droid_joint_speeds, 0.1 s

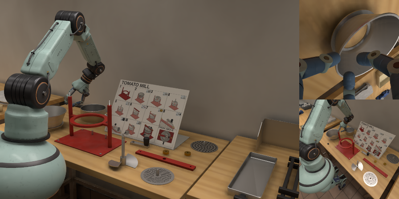R joints -16 38 91 36 62 -133, 423 271 145, -34 48 -81, -48 65 59, 26, tips 0 -23 145, 18 10 145, -18 10 145. Torso joints 259. Base. Camera -696 -895 616, 83 49 -27, 51 -86 3

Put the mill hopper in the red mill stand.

[-0.09, 0.20, 0.07, 0.13, -0.25, -0.14, 0.84, 0.000, -0.060, 0.024, 0.092, 0.053, 0.041, -0.092, 0.053, 0.041, 0.000, 0.000, 0.000, 0.00]
